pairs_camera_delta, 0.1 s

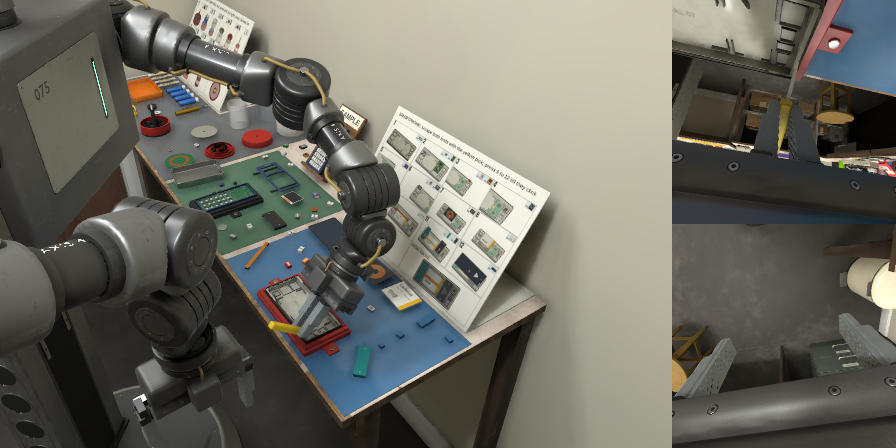R -166 245 707, 0 80 60, 81 -35 47, 110. L -59 181 989, -55 82 16, 54 50 -68, 11. Base. Camera 797, 0 -80 -60

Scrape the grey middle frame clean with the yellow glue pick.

R: position x=+1 y=+0 z=+0 rotation rx=+0.0 ry=+0.0 rz=+0.0 | L: position x=+19 y=-4 z=+13 rotation rx=+0.3 ry=+0.1 rz=-0.3 grip=-11 | base forward=+0 left=+0 turn_left=+0.0
